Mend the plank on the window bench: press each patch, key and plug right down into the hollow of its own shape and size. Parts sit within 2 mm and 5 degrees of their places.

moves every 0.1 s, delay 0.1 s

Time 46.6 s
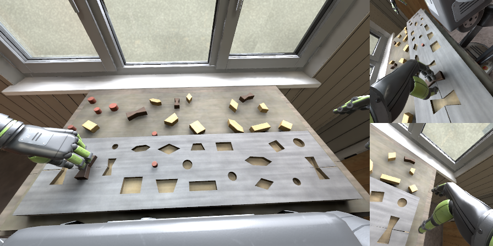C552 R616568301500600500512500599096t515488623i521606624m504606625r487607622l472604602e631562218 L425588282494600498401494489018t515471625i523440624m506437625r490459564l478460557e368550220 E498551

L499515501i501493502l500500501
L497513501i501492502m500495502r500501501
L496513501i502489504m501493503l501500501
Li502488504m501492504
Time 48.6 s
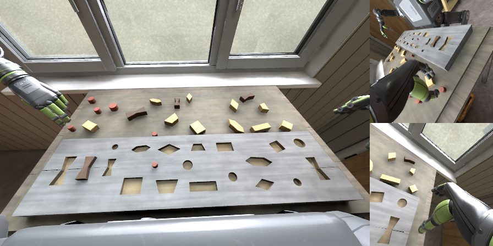C552 R616568301500600500512500599096t515488623i521606624m504606625r487607622l472604602e632562217 L389585323501600500411501545037t515480625i524427625m507427625r490460566l479461560e373550265 E498551

L497513502
L500507500
L500502500
hold
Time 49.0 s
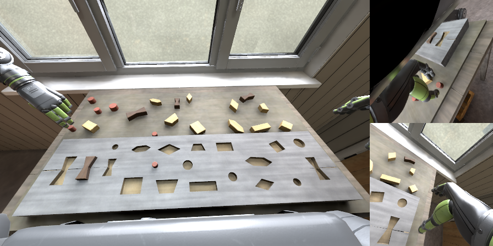C552 R616568301500600500512500599096t515488623i521606624m504606625r487607622l472604602e632563218 L388590324500600500411500546037t515480625i524427625m507427625r490460566l479461560e374551267 E498551

hold
L500506501t500493500i500506500m500506500
L500512501t500487500i500512500m500512500
L500515500t500487500i500512500m500512500
L500515500t501496499i500502499m500502499
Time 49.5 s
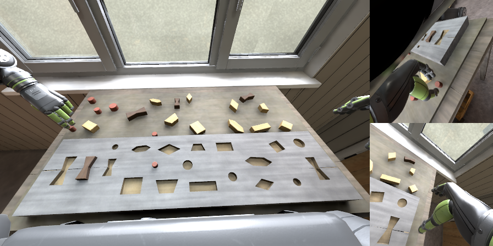C552 R616568301500600500512500599096t515488623i521606624m504606625r487607622l472604602e632563218 L388593324500600500411500546026t515474625i524433626m507433626r490460566l479461560e374552267 E498551

L500513500t501491497i499504498m500504498r500499498l500499498
L500509500t500498499i500502499m500502499r500499500l500499500
L500505500t500493498i499506499m500505499r500500499l500500499
Lt501492498i499506499m499505499r500500497l500500497
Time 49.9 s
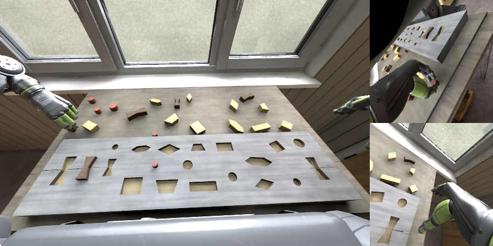C552 R616568301500600500512500599096t515488623i521606624m504606625r487607622l472604602e632563218 L388598324500600500411500546013t515466624i524437625m507438624r490459565l478461559e374553266 E498551

Lt501490498i499506499l501500497
Lt502489497i499507498r500500497
L500499501t502488497i499508498r500500497l501499498
L500494501t502488496i498510497l500499498
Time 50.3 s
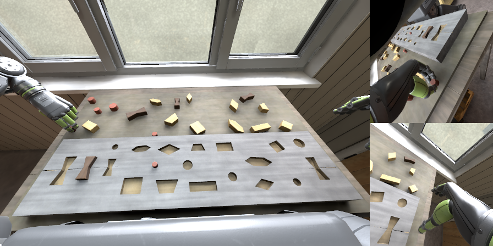C552 R616568301500600500512500599096t515488623i521606624m504606625r487607622l472604602e632563218 L388599324500600500411500546011t515466624i524438626m506442624r490459562l479461556e374553266 E498551

L500487500m500502499r500500497l500500498
L501477500r500499497l500500498
L504468498500501500500i498511497m500503499l500499498
L515466494500502500500
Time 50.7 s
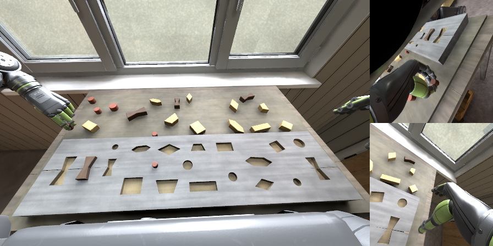C552 R616568301500600500512500599096t515488623i521606624m504606625r487607622l472604602e632563218 L388593324500600500411500546010t515465624i524437626m505442624r490459559l479460554e374552267 E498551

L528469488500503500500r499499498l500499498e497491492
L540479482500504500500e496493490
L548490479499505500500e496498489
L553497477499506500500e498501495
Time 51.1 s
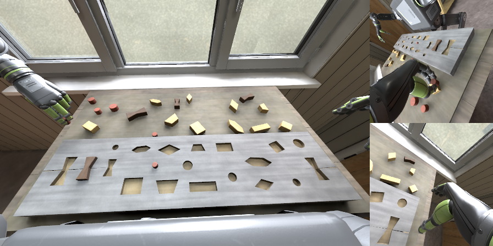C552 R616569301500600500512500599096t515488623i521606624m504606625r487607622l472604602e632563218 L399581319500600501413499550009t515465624i525438626m505443624r490458556l478459551e373549264 E498551

L555500476500506500500e499499497
L554502476500506499500t503488496i497512496m501501500r500499500
L553502477499506499500
L548504480499505499500
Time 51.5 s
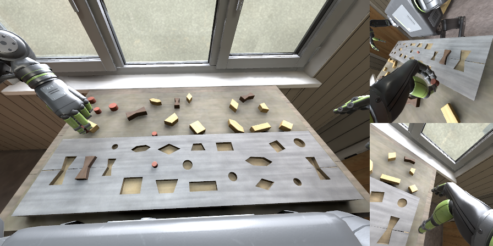C552 R616568301500600500512500599096t515488623i521606624m504606625r487607622l472604602e632563218 L422580309499600501418499558010t515465624i525438626m506443624r490458556l478459551e372548263 E498551

L541507482500504498500
L530509487500503498500
L518511493
L508510497500501499500
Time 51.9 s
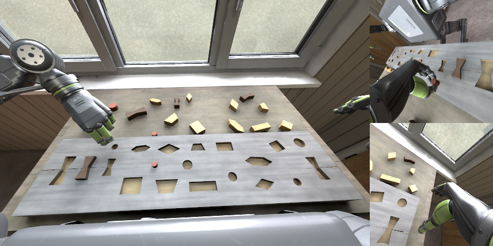C552 R616568301500600500512500599096t515488623i521606624m504606625r487607622l472604602e631563218 L440582301500600501422499563010t515465624i524438626m506442625r490457556l478459551e374549267 E498551

L502506500
L500503501500500499500t502490497i498511496m500502499
hold
hold
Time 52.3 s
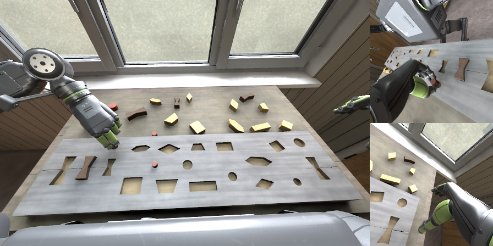C552 R616568301500600500512500599096t515488623i521606624m504606625r487607622l472604602e632563218 L443585300500600501423500564011t515465624i524438626m506442625r490457556l478459551e374550268 E498551

hold
L500503501499500499500
L500506502
L500507502499500499500
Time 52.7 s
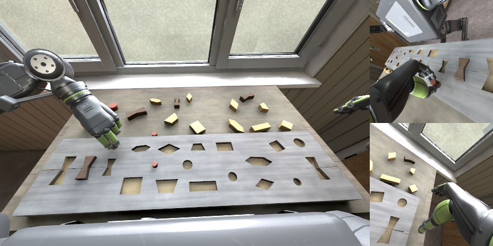C552 R616568301500600500512500599096t515488623i521606624m504606625r487607622l472604602e631563218 L443586300501600500423501564011t515466624i524439625m506441625r490457556l478459551e374550268 E498551

L500506502500501499500t502488496e501498501
L500504501500508500500
L500502500500515500500
L500502500500518500500t502487496m500503498
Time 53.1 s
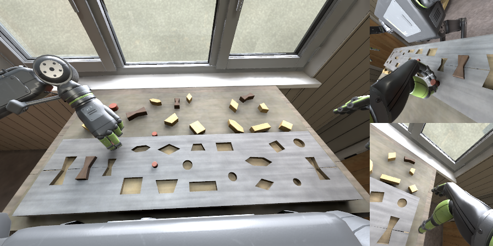C552 R616568301500600500512500599096t515488623i521606624m504606625r487607622l472604602e632563218 L443589301502600499426502567011t515467624i524439625m506441625r490457556l478459551e375550269 E498551

L499502501500519500500
L500502501500519500500
L500501501500517500500
L499501501500514500500
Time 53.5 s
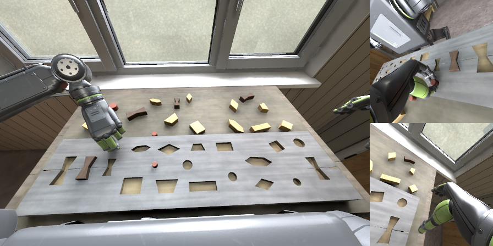C552 R616568301500600500512500599096t515488623i521606624m504606625r487607622l472604602e631563218 L443590300502600499448502585011t515467624i524439625m507442624r490457556l478459551e378551276 E498551

L499501501500510500500
hold
hold
L499501501500498500500t502484495i498512496m499504499
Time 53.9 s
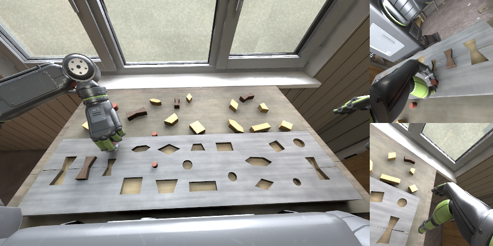C552 R616568301500600500512500599096t515488623i521606624m504606625r487607622l472604602e631563218 L443590301502600498462502592011t515466624i524438625m507442624r490457556l478459551e380551279 E498551

L499501501500495500500t503475490i497516494m499508497
L498502501500489500500t504473489i497518493m499509496
L498503502500485500500e492497487
L498503502500482500500i497520492m500508496
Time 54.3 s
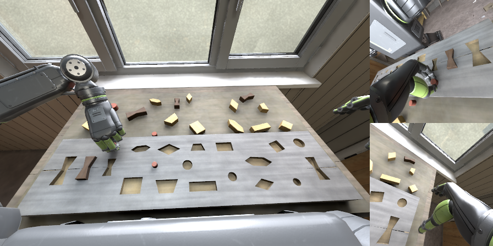C552 R616568301500600500512500599096t515488623i521606624m504606625r487607622l472604602e631563218 L443591301502600499454502589009t515465624i524438626m505443624r490457556l478459551e379552277 E498551

L498504501500481500500
L497505501500484500500i496521492
L497506501500487500500
L498506501500492500500i496519493
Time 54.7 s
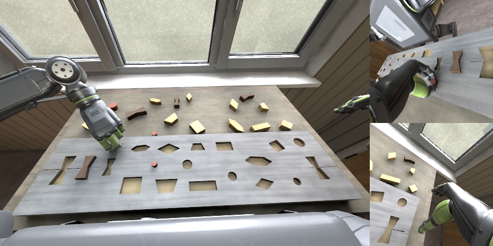C552 R616568301499600500512500599096t515488623i521606624m504606625r487607622l472604602e631563219 L443591301502600499433502574008t514464624i525438625m505443624r490457556l478459551e375551271 E498551

hold
hold
L498505501t505481493i496515495m500506498
L498503501t502493498i499505498m500502499
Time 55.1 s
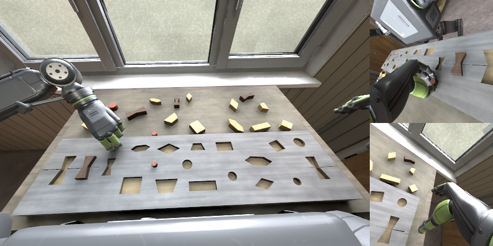C552 R616568301499600500512500599096t515488623i521606624m504606625r487607622l472604602e631563219 L443591301502600499428502569008t513464624i525438625m505443624r490457556l478459551e374551269 E498551

L498501501t500501500i500499500m500499500
L498499501t500503500i500497500m500496500
L498493501t500505500i500496500m500495500
L499487500t501508500i499496499m500492500r500500503l500500503
